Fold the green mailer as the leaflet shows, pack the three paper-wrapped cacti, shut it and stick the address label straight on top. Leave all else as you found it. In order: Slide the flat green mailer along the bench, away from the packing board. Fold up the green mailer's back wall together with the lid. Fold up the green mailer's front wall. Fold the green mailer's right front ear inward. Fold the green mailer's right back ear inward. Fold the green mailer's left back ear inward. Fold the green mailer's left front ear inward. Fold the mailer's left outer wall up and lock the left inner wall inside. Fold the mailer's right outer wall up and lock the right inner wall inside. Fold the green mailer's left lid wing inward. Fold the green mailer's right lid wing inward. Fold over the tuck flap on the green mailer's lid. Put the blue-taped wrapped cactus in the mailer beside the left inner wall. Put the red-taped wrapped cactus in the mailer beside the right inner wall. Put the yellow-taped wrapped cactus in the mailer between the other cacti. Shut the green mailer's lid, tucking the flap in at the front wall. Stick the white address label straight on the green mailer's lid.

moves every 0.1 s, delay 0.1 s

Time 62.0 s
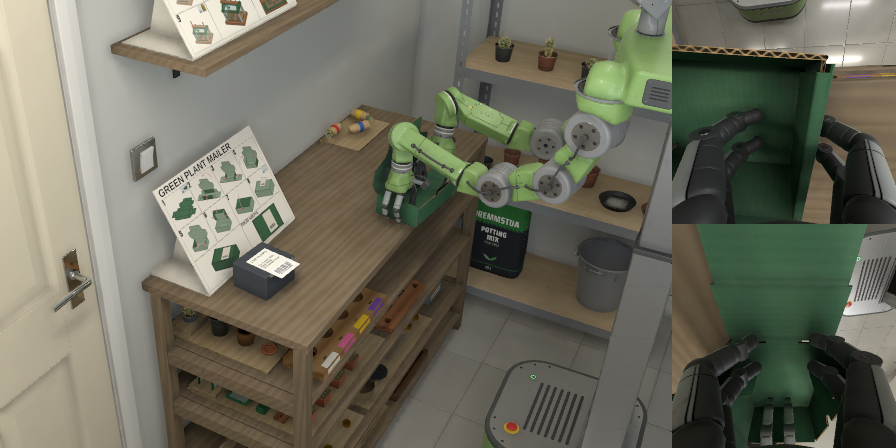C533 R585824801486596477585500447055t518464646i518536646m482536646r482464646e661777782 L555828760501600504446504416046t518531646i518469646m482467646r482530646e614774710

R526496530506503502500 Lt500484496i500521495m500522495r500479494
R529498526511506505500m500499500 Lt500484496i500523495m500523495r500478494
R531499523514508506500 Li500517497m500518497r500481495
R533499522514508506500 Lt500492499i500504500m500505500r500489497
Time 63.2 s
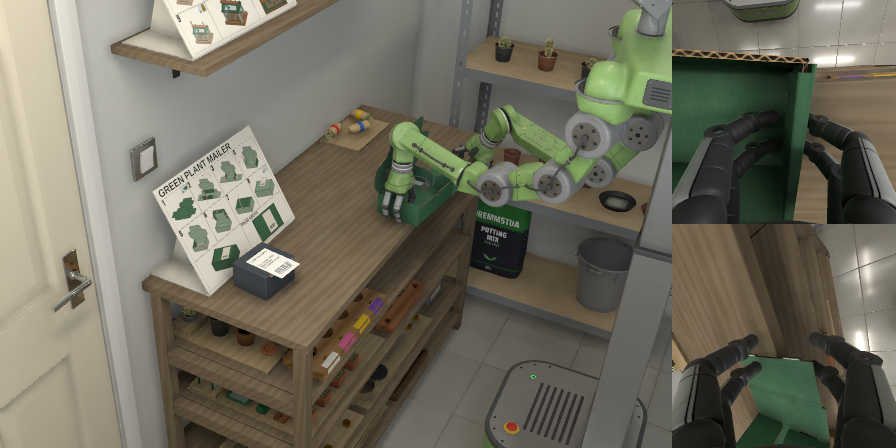C533 R610829826464587533559549435056t518464646i518536646m482536646r482464646e697790766 L554829759499600500446499416021t518523645i518486642m482484643r482521645e614774711

R501471501486516508500 Lt500511501i500475505m500477505r500511501
R499467496482516510500e492490507 Lt500507501i500476505m500478505r500508501e503507498
R493466490482511509500 Lt500502501i500478505m500480505
R488468483483505507500 Lt500497500i500481504m500483504r500499500
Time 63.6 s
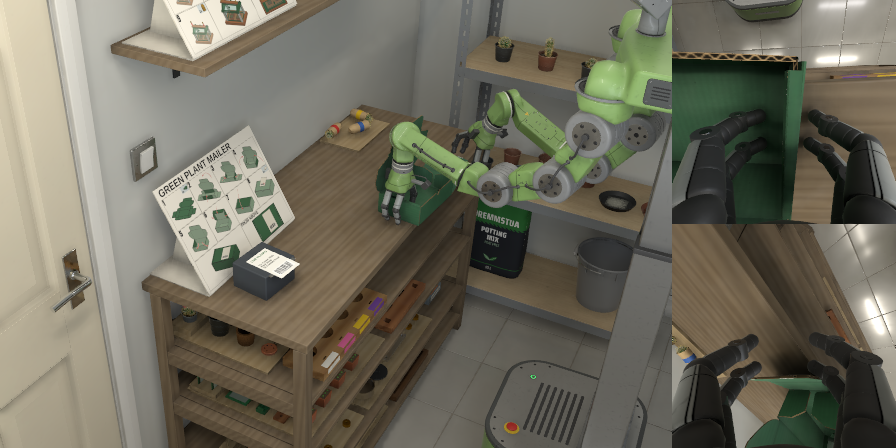C533 R609815825458588521534537413056t518464646i518536646m482536647r482464646e693787769 L555828760500600502446502416051t519535647i518468645m482468646r482534647e614774710

R482471476486500505500 Lt500496500r500497500
R477475471488498504500 Lt500496500i500490503
R474483466491498500500 Lt500498500i500495503m500494502r500498500
R472490462493498496500 Li500498503m500498502
